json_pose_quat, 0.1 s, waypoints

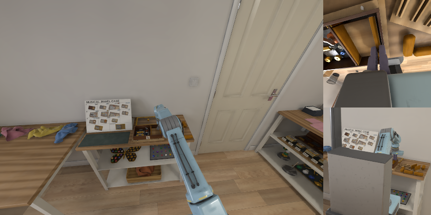R 765 119 882, 12 0 -99, 1 -100 0, 5. Base. Camera 29 176 1534, 85 -8 -52, -10 -100 0
{"arm": {"position": [0.765, 0.119, 0.882], "rotation": [0.002, 0.998, 0.003, 0.061], "gripper": 0.005}, "base": [0.000, 0.000, 0.000]}

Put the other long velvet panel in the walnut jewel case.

{"arm": {"position": [0.765, 0.113, 0.878], "rotation": [-0.002, 0.998, 0.005, 0.065], "gripper": 0.000}, "base": [0.000, 0.001, 0.000]}
